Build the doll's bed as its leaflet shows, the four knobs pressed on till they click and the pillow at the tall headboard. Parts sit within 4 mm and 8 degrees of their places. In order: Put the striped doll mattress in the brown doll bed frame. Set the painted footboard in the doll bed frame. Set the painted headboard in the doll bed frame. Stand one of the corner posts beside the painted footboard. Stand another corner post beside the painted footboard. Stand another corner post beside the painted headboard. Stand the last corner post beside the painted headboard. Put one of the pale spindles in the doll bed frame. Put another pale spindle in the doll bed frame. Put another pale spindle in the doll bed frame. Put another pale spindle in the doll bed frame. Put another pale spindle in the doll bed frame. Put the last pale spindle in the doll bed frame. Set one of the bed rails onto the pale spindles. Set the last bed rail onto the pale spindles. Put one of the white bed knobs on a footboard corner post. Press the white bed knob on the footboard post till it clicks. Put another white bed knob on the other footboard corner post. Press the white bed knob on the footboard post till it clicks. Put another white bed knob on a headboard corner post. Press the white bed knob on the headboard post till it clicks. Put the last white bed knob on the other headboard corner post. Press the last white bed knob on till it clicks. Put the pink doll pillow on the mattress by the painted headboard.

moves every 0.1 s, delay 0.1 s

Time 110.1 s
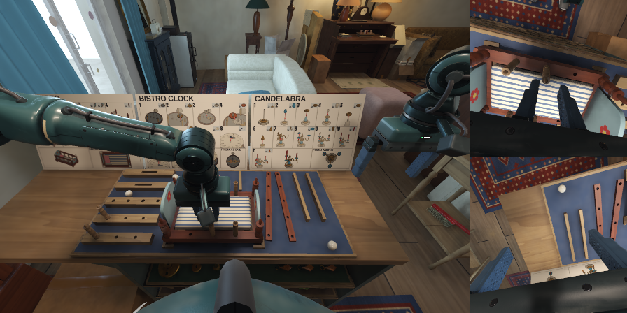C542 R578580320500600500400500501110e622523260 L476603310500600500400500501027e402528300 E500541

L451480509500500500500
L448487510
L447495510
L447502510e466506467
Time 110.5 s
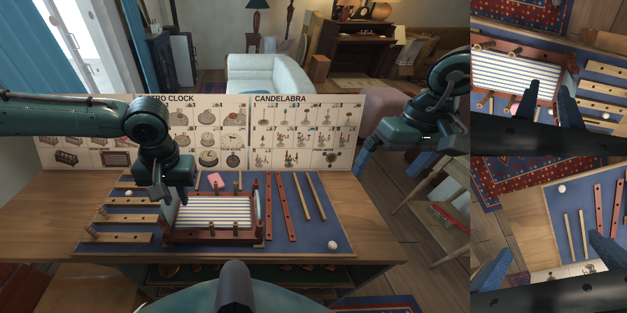C542 R578579320500600500400500501110e623523260 L458596314500600500400500501027e388527290 E500541

L447507510
L447509510
L448514510
L449516510
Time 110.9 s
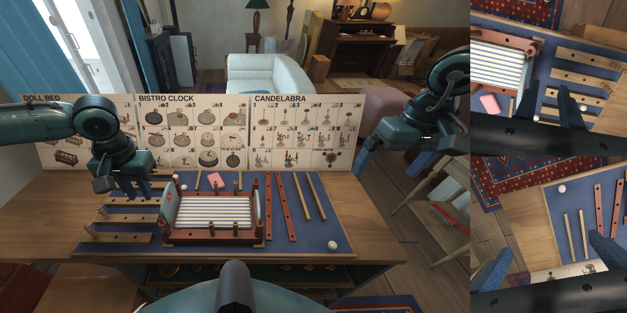C542 R578579320500600500400500501110e622523260 L432598318500600500400500501027e372532272 E500541

L449517510
L449517510e488506477
L450518510
L453518510
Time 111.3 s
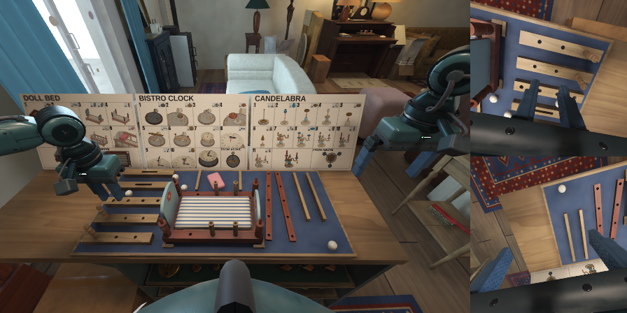C542 R578579320500600500400500501110e622523260 L413605322500600499400500501027e367536264 E500541

L464519507
L477517505
L490510502
hold
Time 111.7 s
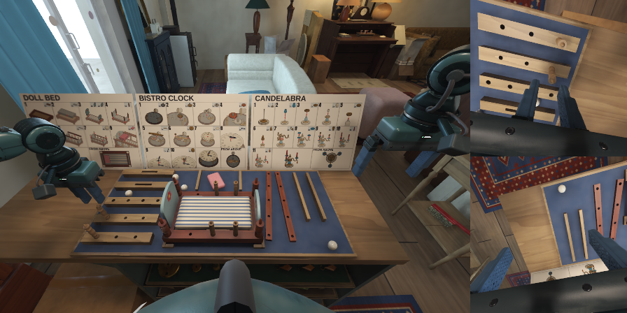C542 R578579320500600500400500501110e622523260 L396613325500600499400500501027e365539260 E500541

L500500500
hold
L500501500
L500507500
L500516500
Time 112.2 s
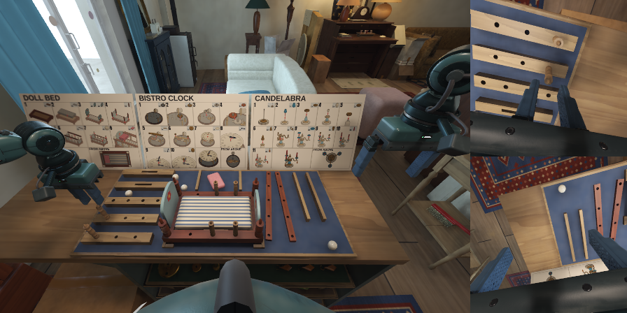C542 R578579320500600500400500501110e622523260 L396615325500600500400500501027e365539260 E500541

L500524500
L500528500
L500524500
L500517500
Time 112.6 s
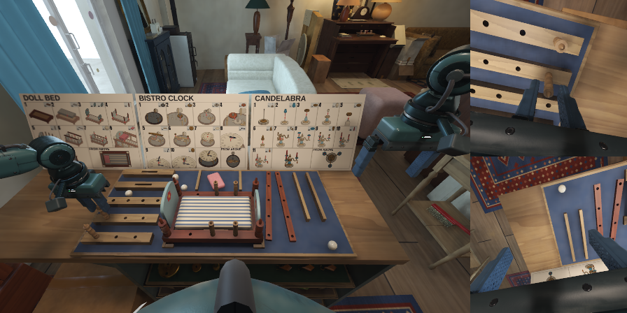C542 R578579320500600500400500501110e622523260 L396624325500600499400500501027e366541262 E500541

L500509501
hold
hold
L500499500500500500472
hold
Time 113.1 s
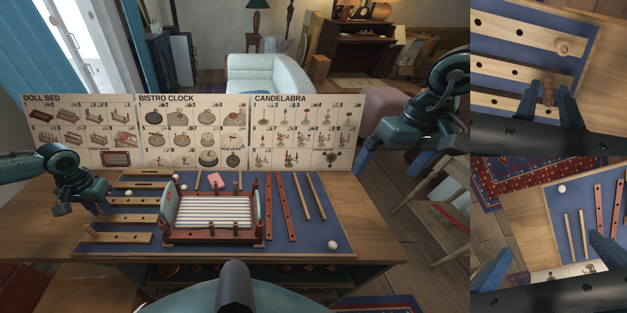C542 R578579320500600500400500501110e622523260 L396628325500600500400500501027e367542264 E500541

hold
hold
hold
hold
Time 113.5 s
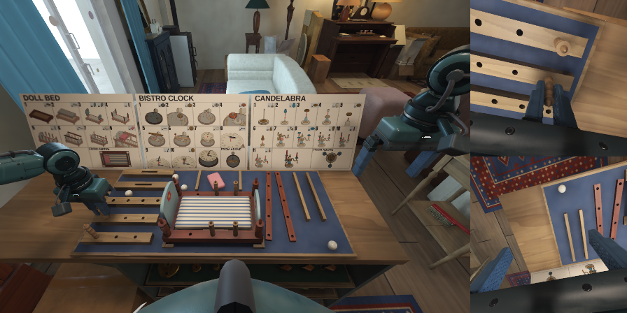C542 R578579320500600500400500501110e622523260 L396628325500600499400500501012e367542264 E500541

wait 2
L501486500
L502472500e498491494
L511462502e500488499
L522459505e503488506
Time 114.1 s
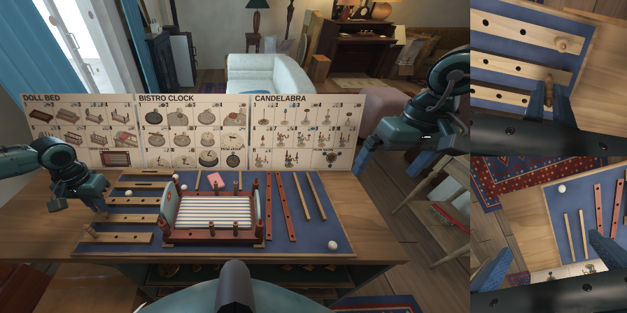C542 R578579320500600500400500501110e622523260 L397620326500600500400500501012e366540262 E500541

L534463509e508487516
L542469511
L545473512
L547474512
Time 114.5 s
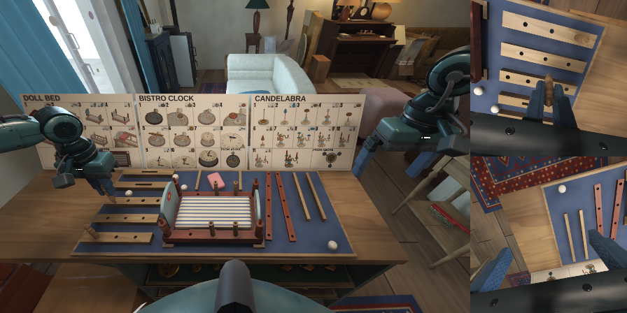C542 R578579320500600500400500501110e622523260 L410606329500600500400500501012e369535268 E500541

L547474512
L546473512e524482528
L546474512
L546477512
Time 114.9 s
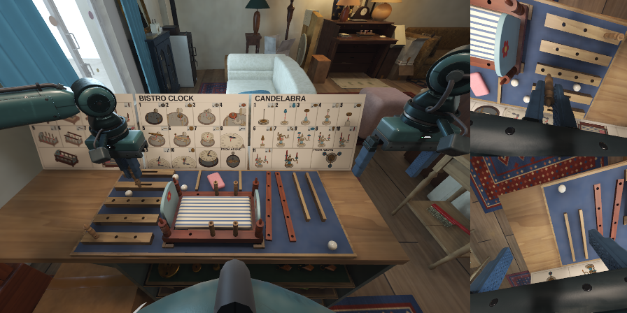C542 R578579320500600500400500501110e622523260 L430594334500600499400500501012e379529281 E500541

L548488513
L548502513
L541522511e532504525
L532537509
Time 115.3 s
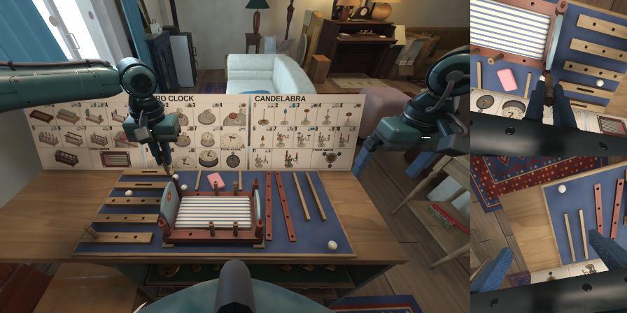C542 R578579320500600500400500501110e622523260 L451589340499600499400499500012e393525294 E500541

L524546506
L519548505
L512541504
L507530502
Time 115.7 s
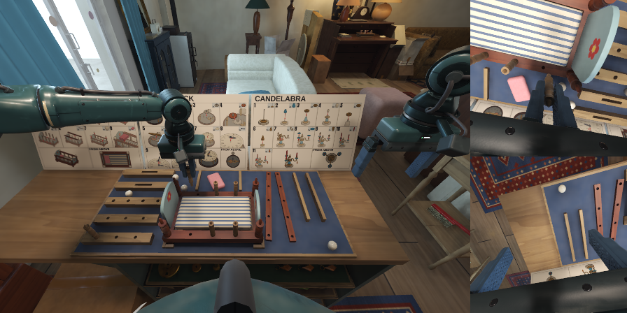C542 R578580320500600500400500501110e622523260 L463609343499600499400499501012e405535302 E500541

L502516500
L500505500
hold
hold
